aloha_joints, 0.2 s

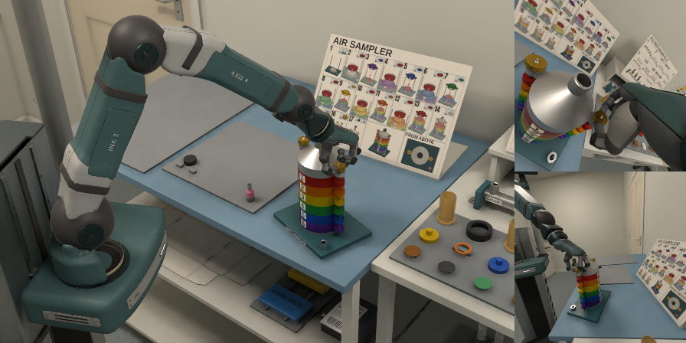R joints -41 20 110 13 -4, 477 377 201, 3 -3 -100, 72 69 0, 8, tips 14 31 106, 18 63 107, 6 44 63. Torso joints 670. Base. Camera 658 -908 1085, -23 80 -56, 97 24 -6
[-0.712, 0.354, 1.912, 0.228, -0.064, 0.08, 0.014, 0.031, 0.106, 0.018, 0.063, 0.107, 0.006, 0.044, 0.063, 0.670, 0.000, 0.000, 0.000]

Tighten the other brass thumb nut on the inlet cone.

[-0.704, 0.355, 1.916, 0.226, 0.056, 0.00, 0.020, 0.055, 0.092, 0.023, 0.039, 0.093, 0.006, 0.045, 0.063, 0.670, 0.000, 0.000, 0.000]
